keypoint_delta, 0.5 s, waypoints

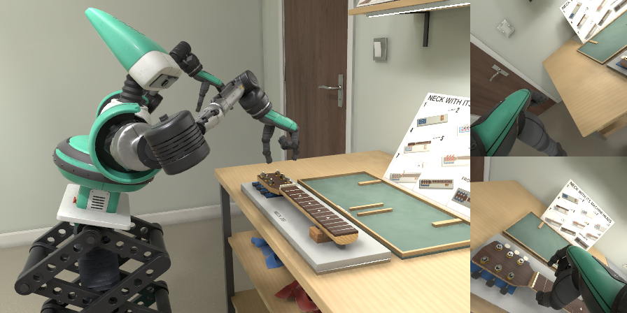R 110 289 1113, 0 100 0, 97 0 25, 35, tips 15 12 124, 15 81 126, 7 43 74, -9 40 65, -21 39 59. L -82 209 1537, 0 100 0, -97 0 -26, 96, tips 15 12 123, 21 -106 124, 4 -106 125, -13 -107 122, -28 -104 102. Base. Camera 432, -1 25 97, 100 5 0

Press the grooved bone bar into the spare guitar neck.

R439451508500500499500501499t500500500i500500500m500500500r500500501l500500500 L499500500
